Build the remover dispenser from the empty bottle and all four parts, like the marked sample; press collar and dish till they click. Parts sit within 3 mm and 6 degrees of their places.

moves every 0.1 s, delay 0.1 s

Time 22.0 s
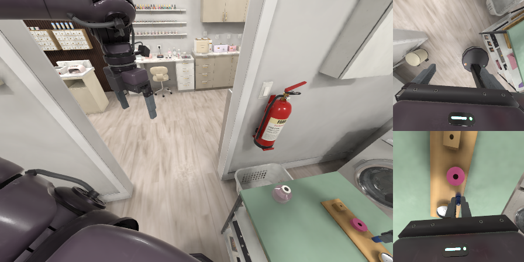C541 R676662277500600500591500542011e625561229 L455563338500600500589500454110e413498275

R476471512
R462474519
R455479524
R454483526
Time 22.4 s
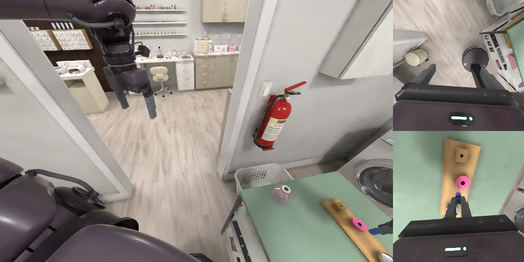C541 R664649284500600500591499542011e626553224 L455563338500600500589500454110e413498275

R454486527
R453487526
R453486525
R453485526
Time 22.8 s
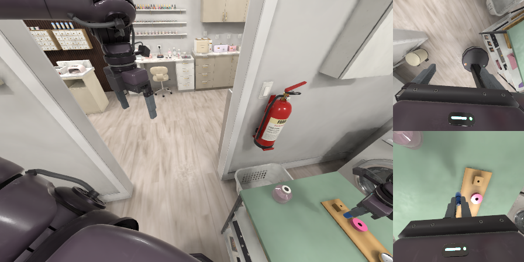C541 R646644294500600500591500542011e625551226 L455563339500600500589500454110e413498275

R453486526e491492524
R454486526e489488525
R454486526e486485527
R454487525e484488529
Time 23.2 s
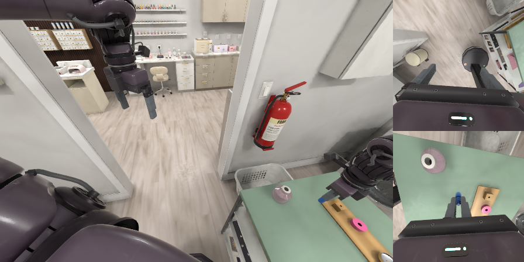C541 R623638307500600500591500542011e620546237 L455563338500600500589500454110e413498275

R455490524e482488529
R459494522e482492528
R472504515e487501521
R487513507
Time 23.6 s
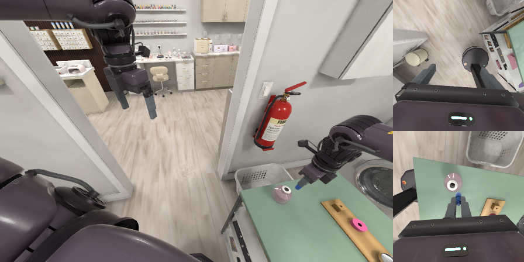C541 R605635317500600500591500542011e614543248 L455563338500600500589500454110e414498274

R496510501
R500503499
hold
hold
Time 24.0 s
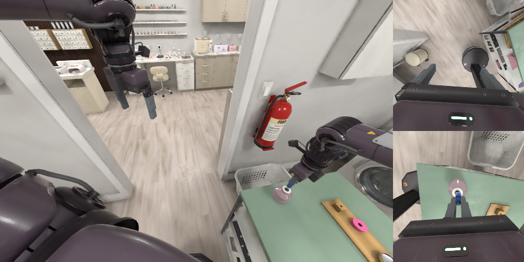C541 R603638319500600500591500542011e613544249 L455563338500600500589500454110e413498274

hold
hold
hold
R501500498
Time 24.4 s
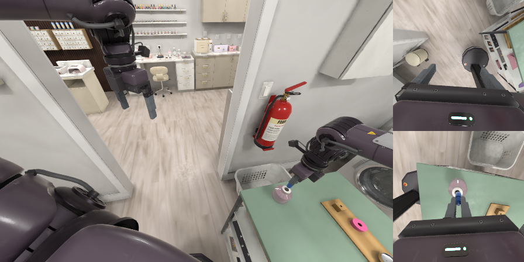C541 R603638319500600500591500542011e614544249 L455563338500600500589500454110e414498274

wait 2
R500499498
hold
R499501498
R497505497
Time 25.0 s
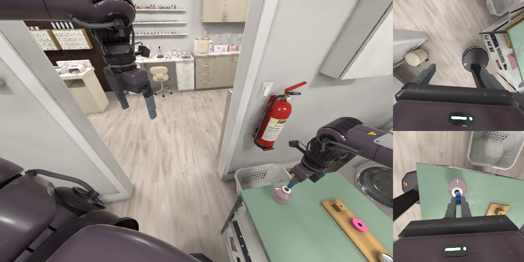C541 R603638318500600500591500542011e614544249 L455563338500600500589500454110e413498275

R497507496
R498506497
R500504498
R500502499
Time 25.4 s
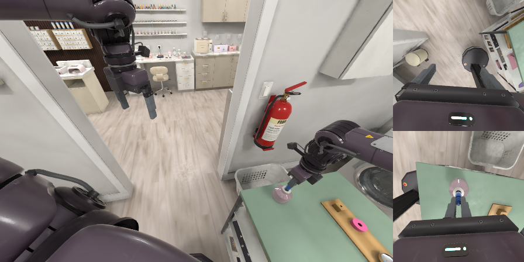C541 R602641318500600500591500542011e614546249 L455563338500600500589500454110e413498274

hold
hold
hold
R500499499500500499500
hold
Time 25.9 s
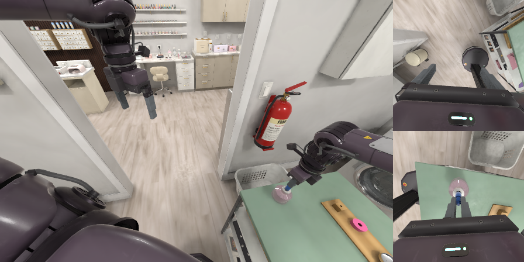C541 R602641318500600500591500542011e614546249 L455563338500600500589500454110e413498274

R500501499
R500503499
R500505498
R500505498
